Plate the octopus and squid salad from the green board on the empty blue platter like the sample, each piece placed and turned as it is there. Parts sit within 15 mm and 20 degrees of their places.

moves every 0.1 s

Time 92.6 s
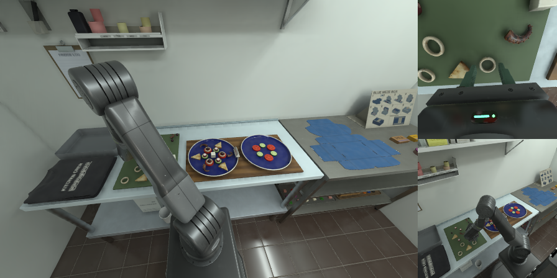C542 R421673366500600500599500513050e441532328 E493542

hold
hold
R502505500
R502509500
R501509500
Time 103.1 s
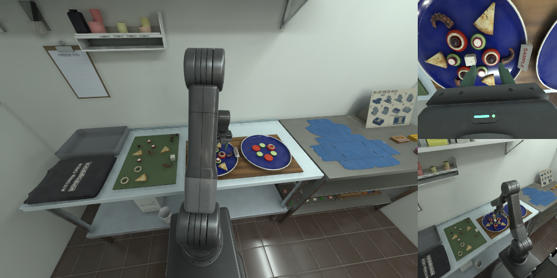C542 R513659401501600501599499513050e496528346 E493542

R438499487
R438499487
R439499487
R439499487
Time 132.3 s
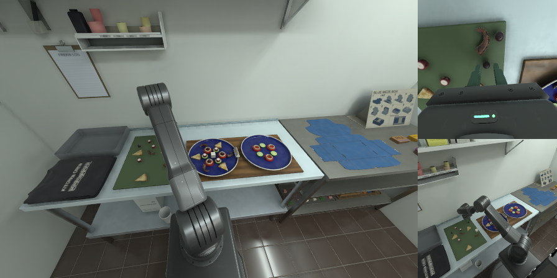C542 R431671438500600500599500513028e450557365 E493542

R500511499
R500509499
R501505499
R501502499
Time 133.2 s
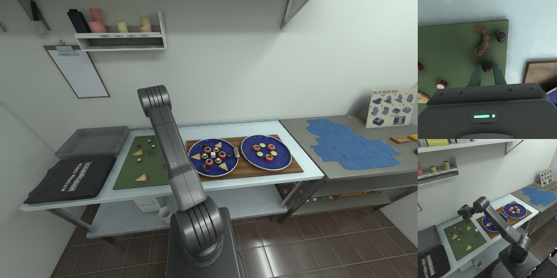C542 R431675438500600500599500513025e450560367 E493542

R501499500500500500497
hold
R501499499500500500497
hold
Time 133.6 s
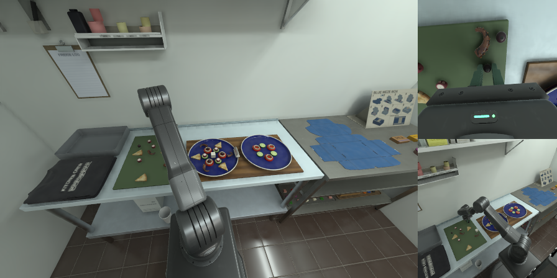C542 R431675438500600500599500513020e450560367 E493542

R500499499500500500497
hold
hold
hold
R501493500
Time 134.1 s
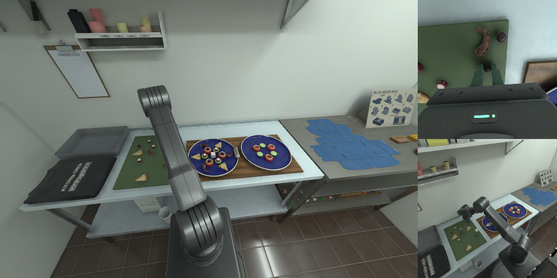C542 R431675438501600500599499513018e449560367 E493542

R502485500
R504474498
R509467496
R525467493
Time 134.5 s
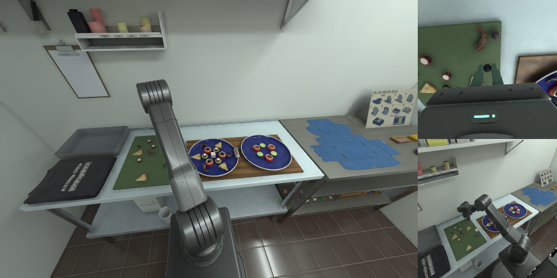C542 R434663437500600500599499513018e452554363 E493542

R543474489
R555484486
R560494484
R561499484
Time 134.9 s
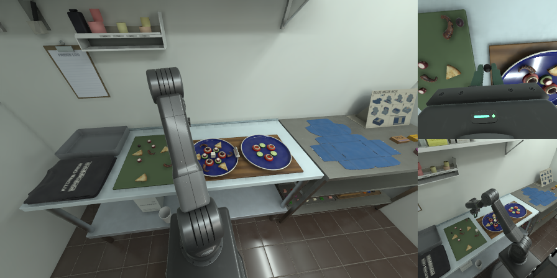C542 R458658431500600500599500513018e465543359 E493542

R561499484
R562499483500500500500
R562499483
R562499483
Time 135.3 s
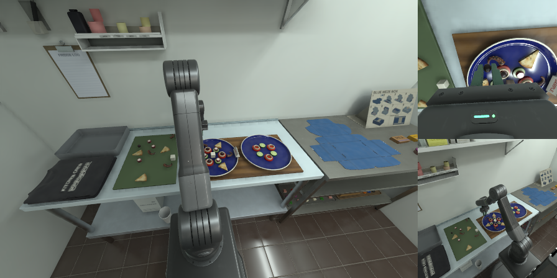C542 R485658424500600500599500513018e478537356 E493542

R561499484
R561500484
R561500483
R561499483
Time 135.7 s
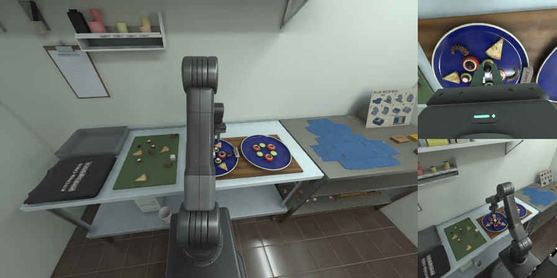C542 R513658418500600500599500513018e492534354 E493542

R561499483
R561500484
R561500484
R561499484
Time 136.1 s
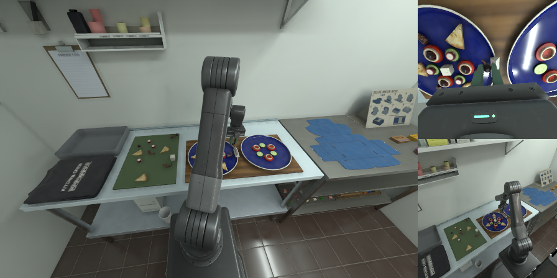C542 R540658411500600500599500513018e507534353 E493542

R561499483
R560500483
R560500484
R560502484
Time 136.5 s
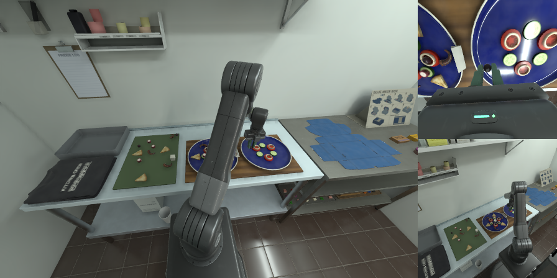C542 R564658405500600500599500513018e522537351 E493542

R559503484
R554503485
R546502487
R533502490
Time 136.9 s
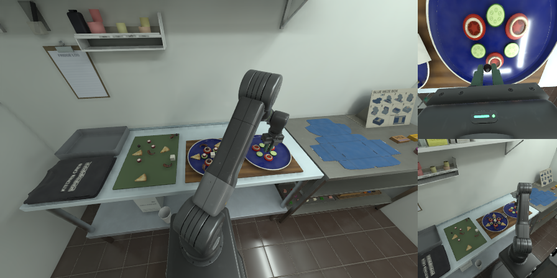C542 R590660398500600500599500513018e535543350 E493542

R522501493
R511500496
hold
hold
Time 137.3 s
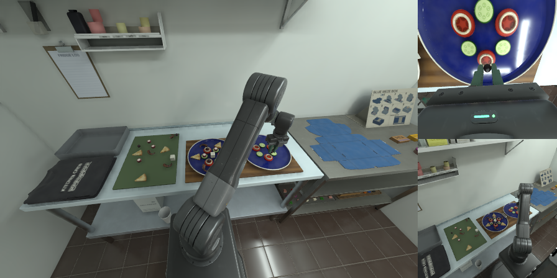C542 R595660397500600500599500513018e539544350 E493542

hold
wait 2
R498499499
R497499499
hold
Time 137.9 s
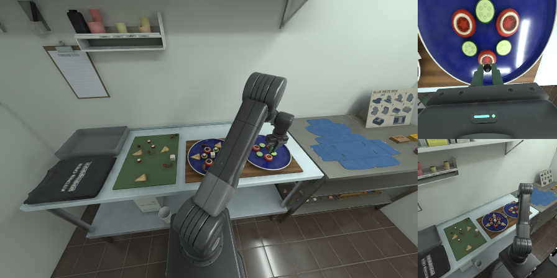C542 R594660397500600500599500513018e538544350 E493542

hold
hold
R499507499
R499515498
R499518498
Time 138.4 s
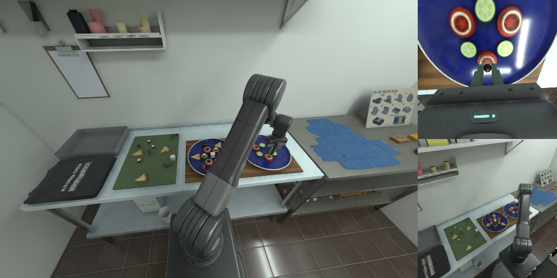C542 R594665397500600500599500513018e539546351 E493542

R499517499
R499512499
R499507499500500500507
R499503499
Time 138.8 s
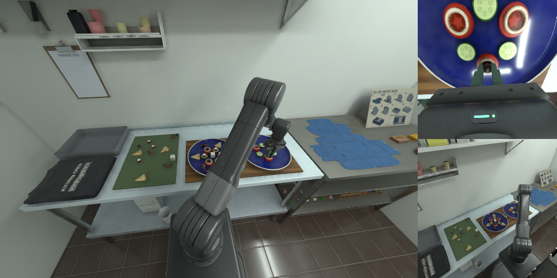C542 R594670397500600500599500513018e541549353 E493542

hold
hold
hold
hold
